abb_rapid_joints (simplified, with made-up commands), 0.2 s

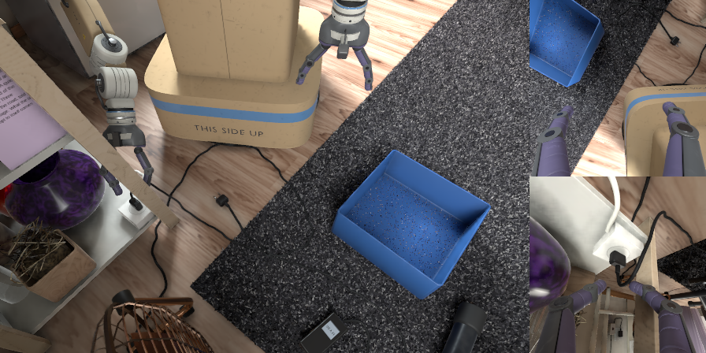R joints 39 16 -57 69 13 -35 -48, 538 -162 161, 67 11 -74, -16 99 0, 33, tips 0 -25 146, 0 24 147. L joints 106 44 -113 136 -73 -25 -91, 304 274 325, 0 0 -100, 0 -100 0, 126, tips 0 75 146, 0 -74 147. Torso joints 28. Camera 902 217 792, -57 -10 -82, -15 99 -1
T_ROB_R: MoveAbsJ [39.2,15.9,-56.7,68.7,12.6,-35.2,-48.1], v10, fine, tool0;
T_ROB_R: g_MoveTo 32.7;
T_ROB_R: Set_thumb [0.0,-24.9,145.9];
T_ROB_R: Set_index [0.0,24.4,146.5];
T_ROB_L: MoveAbsJ [105.6,44.2,-113.5,135.6,-72.8,-24.5,-91.2], v10, fine, tool0;
T_ROB_L: g_MoveTo 126.1;
T_ROB_L: Set_thumb [0.0,74.6,146.0];
T_ROB_L: Set_index [0.0,-74.0,146.6];
Set_torso [27.8];

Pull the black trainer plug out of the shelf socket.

T_ROB_R: MoveAbsJ [39.8,13.7,-57.2,62.5,13.1,-31.0,-47.7], v150, fine, tool0;
T_ROB_R: g_MoveTo 33.0;
T_ROB_R: Set_thumb [0.0,-24.6,146.1];
T_ROB_R: Set_index [0.0,24.7,146.6];
